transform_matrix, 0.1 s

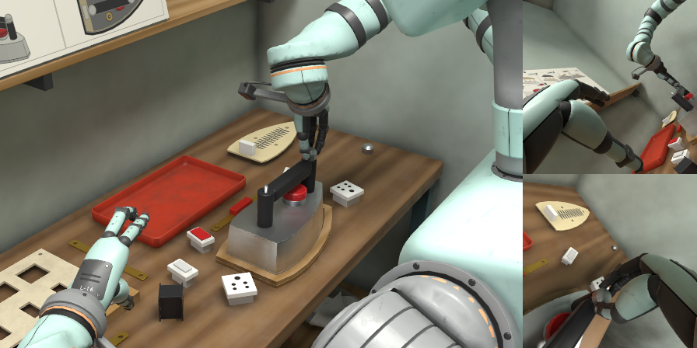R 461 -270 139, 0 0 -100, 15 -99 0, 16, tips 11 26 104, 20 54 105, 5 53 105. L 447 138 166, 34 -78 -53, -22 48 -85, 81, tips 13 10 103, 18 -89 104, 3 -90 105. Base. Camera -43 596 650, 50 -72 -49, -82 -58 3
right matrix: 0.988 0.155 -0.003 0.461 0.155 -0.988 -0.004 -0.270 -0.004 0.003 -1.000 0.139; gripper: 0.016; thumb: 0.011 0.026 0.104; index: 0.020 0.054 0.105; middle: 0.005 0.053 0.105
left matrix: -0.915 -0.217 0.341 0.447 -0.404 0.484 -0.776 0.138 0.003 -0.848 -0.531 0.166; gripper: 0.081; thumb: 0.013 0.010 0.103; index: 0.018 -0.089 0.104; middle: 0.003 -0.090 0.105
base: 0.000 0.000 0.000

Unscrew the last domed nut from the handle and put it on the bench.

right matrix: 0.794 0.608 -0.001 0.462 0.608 -0.794 -0.005 -0.270 -0.004 0.004 -1.000 0.140; gripper: 0.001; thumb: 0.015 0.038 0.100; index: 0.019 0.045 0.102; middle: 0.005 0.048 0.103
left matrix: -0.914 -0.218 0.341 0.447 -0.405 0.485 -0.775 0.138 0.003 -0.847 -0.531 0.166
